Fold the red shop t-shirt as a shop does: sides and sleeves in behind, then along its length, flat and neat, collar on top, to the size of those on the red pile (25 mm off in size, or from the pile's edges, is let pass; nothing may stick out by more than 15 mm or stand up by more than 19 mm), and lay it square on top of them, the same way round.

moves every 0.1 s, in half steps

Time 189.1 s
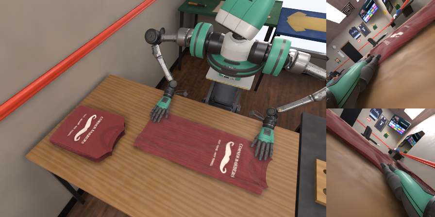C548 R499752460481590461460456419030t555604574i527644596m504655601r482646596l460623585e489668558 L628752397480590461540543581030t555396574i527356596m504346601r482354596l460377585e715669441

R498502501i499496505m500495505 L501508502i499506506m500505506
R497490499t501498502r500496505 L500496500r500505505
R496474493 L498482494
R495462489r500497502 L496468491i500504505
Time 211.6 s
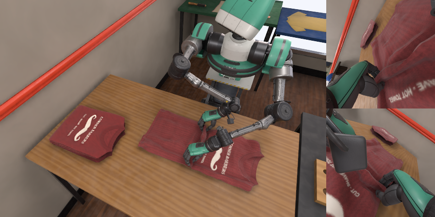C548 R559734424492599491402494519004t518542622i522562626m504561624r487557622l472558609e522658463 L536734375483594471595508469003t515457621i520439625m504439625r487442623l472442609e640694415

R500498500499500498500 L502506496499498496500
R502488499498500497500i498479492 L502496496
R501480497499500496500m501491497 L502486496500500493500r501502499
R499472498499502496500 L501476497t504474486m501510496
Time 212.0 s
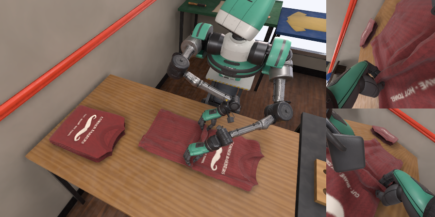C548 R559731423494599490402496519004t518541622i523561626m504560625r487556622l472557609e521657464 L536732374487595471595504470003t516457621i521439625m504439625r487443622l472442609e640693415

R500468500498502497500t501529485m501490496l500499500 L499468498498498497500
R501468502r500498500 L499466498499498498500
R503466501 L501464497
R502464499i496479492m500490496e499474503 L502464499
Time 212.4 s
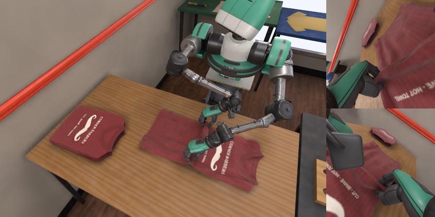C548 R559724423495599489402497520004t519541622i523561626m504560625r487556622l472556609e519654465 L536725374488595471595503470003t516457621i521439625m504439625r488443622l472442609e639690413

R502462499e504460502 L501462497
R502460499i498478491e507450503 L502460499
R501458502m500490496r501498500l500499500e508448504 L502458499500498500500
R503456501t503530484e507446507 L501456497
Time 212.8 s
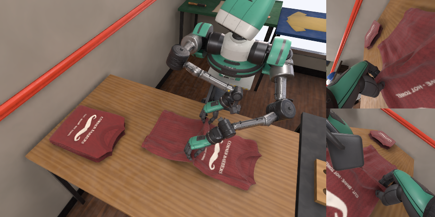C548 R560716423495599489402497520004t518541623i523561626m504560625r487555622l472556609e520645465 L536716374488595471596503471003t516457621i521439625m504439625r488443622l472442609e639686412

R502456499e510448508 L502456499
R502456499500500500500m501489496r500498499e511448509 L502456499
R502452499e506454513 L503452498e498488497
R502452499i496478491e507456514 L502452499500498500500e497480492
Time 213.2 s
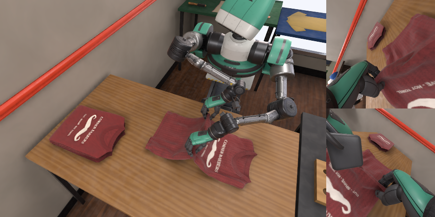C548 R560706423495599489402497520004t519541623i523561626m504559625r487554622l472555609e523634467 L537707373488595471596503471003t516457622i521439625m504439625r488443622l472442609e639683411

R502452499500500500500e510454515 L502454499
R502450499498500501500e517446518 L501450497
R503452501e514446522 L503452498
R503450501e512458518 L502450499498500501500
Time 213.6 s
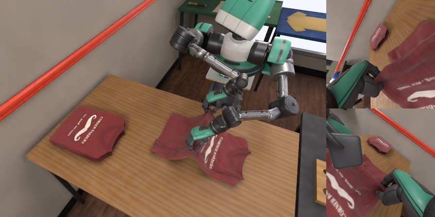C548 R560696423495599488402497520004t516541623i517561626m504559625r487554622l472555609e525624471 L537697373488595470596503472003t516457622i521439625m504439625r488443622l472442609e638678409

R502450499498498501500e510462519 L502450499
R502452499e513458523 L502452499
R502452499e513464520 L503452498500498500500m500510496
R503450498e516464521 L502450499
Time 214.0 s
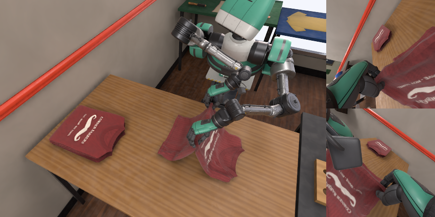C548 R561686423494599487402497519004t516541623i517561626m504559625r487554622l472555609e528616475 L538687372488594470596504473003t516457622i521439625m504439625r488443622l472442609e637673408

R503452498498500501500e517464522 L502454499
R502454499e514468522 L502454499498500501500
R502454499 L502454499
R502454499 L502456499498500501500
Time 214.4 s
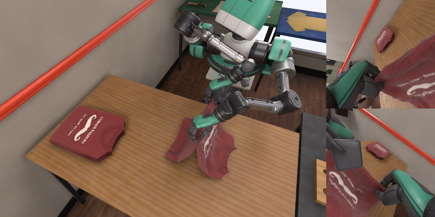C548 R561676422494599486402497519004t516541623i517561626m504559625r487554622l472555609e531609479 L538677372487594469596504473003t516457622i521439625m504439625r488443622l472442609e636668408

R502456499498498501500 L502458499
R502458499 L503458501498498501500
R503460501 L503460501
R503462501498500501500 L503460501498500501500
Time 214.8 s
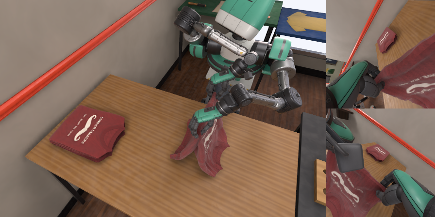C548 R562668422494599485402496518004t516541623i517561626m504559625r487554622l472555609e531607481 L539669372487594468596504473003t516457622i521439625m504439625r488443622l472442609e634664407

R502464499 L503464498
R502466499 L502466499498500501500
R502470499498498501500 L502470499
R503472501 L503470501
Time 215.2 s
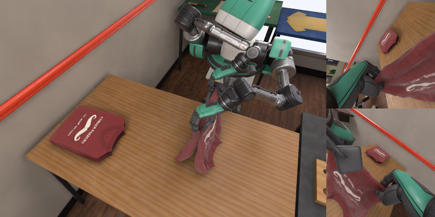C548 R562661422493598484401496517004t516541623i517561626m504559625r487554622l472555609e532605483 L539662372486593467596505473003t516457622i521439625m504439625r488443622l472442609e633660408

R503474501 L503472501498500501500
R503476501 L501476502
R502486499
hold
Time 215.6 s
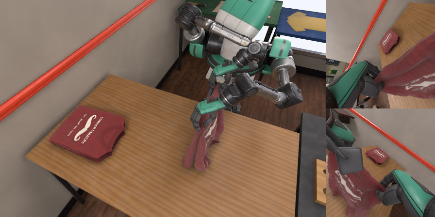C548 R562657422493598484401496517004t517541623i517561626m504559625r487554622l472555609e532604484 L539658372486593466596505473003t516457622i521439625m504439625r488443622l472442609e633658408

L500500500
hold
hold
hold
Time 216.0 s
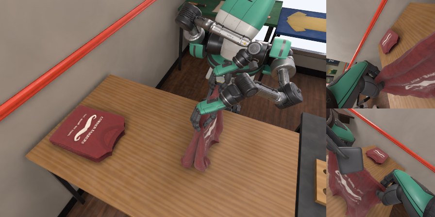C548 R562657422493598484401496517004t516541623i517561626m504559625r487554622l472555609e532604484 L539658372486593467596505473003t516457622i521439625m504439625r488443622l472442609e632658408

hold
hold
hold
hold
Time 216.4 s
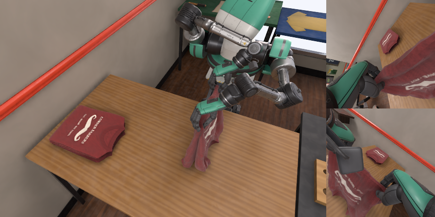C548 R562657422493598484401496517004t516541623i517561626m504559625r487554622l472555609e532604484 L539658372486593467596505473003t516457622i521439625m504439625r488443622l472442609e632658408

hold
hold
hold
hold
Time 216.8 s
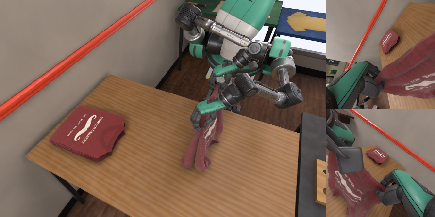C548 R562657422493598484401496517004t517541623i517561626m504559625r487554622l472555609e532604484 L539658372486593467596505473003t516457622i521439625m504439625r488443622l472442609e632658408

hold
hold
hold
hold
hold
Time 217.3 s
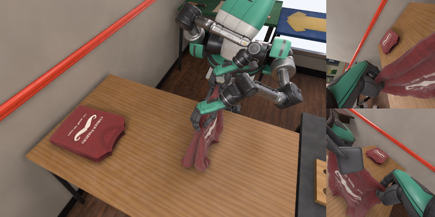C548 R562657422493598484401496517004t517541623i517561626m504559625r487554622l472555609e532604484 L539658372486593467596505473003t516457622i521439625m504439625r488443622l472442609e632658408

hold
R495506503498500501500 L495506503
R490512507e494496509 L489512505499498503500
R484518508498498501500 L484518508
R481518508498498501500 L482518509498498504500
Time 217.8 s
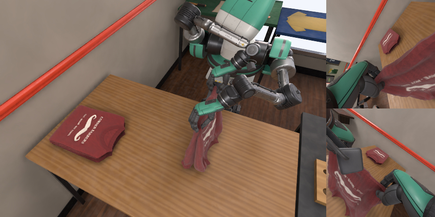C548 R560660422492598483401495516004t517541623i517561626m504559625r487554622l472555609e531604485 L537661372485593466596506474003t516457622i521439625m504439625r488443622l472442609e632660408

R478520510498498501500i503477491 L479518509
R478522510498498501500 L477520508499498503500
R473522510497498502500l500499500 L473520510498498504500
R472522512497498502500t500531484r500498500 L472522512
